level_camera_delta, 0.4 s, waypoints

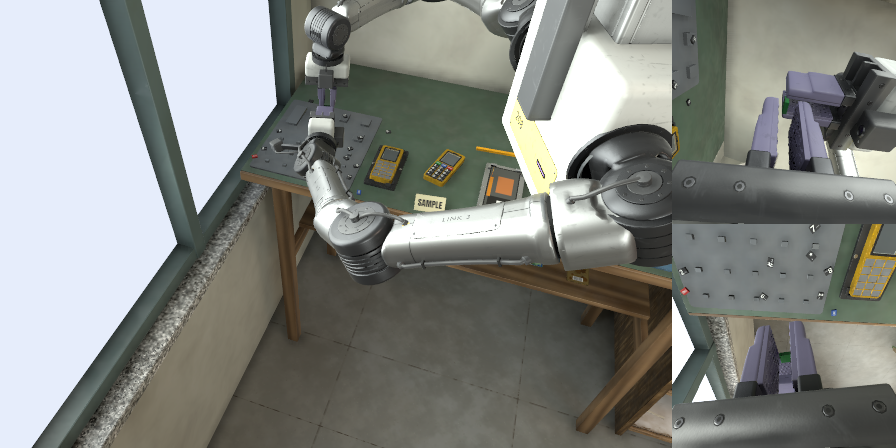R -11 728 1053, 0 100 0, 100 0 -8, 14. L -16 741 1004, 8 0 100, -1 -100 0, 14. Base. Camera 1787, 1 74 67, 100 -1 0

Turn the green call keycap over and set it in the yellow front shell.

R500503498500500500496 L500500503500500500500 B500500500
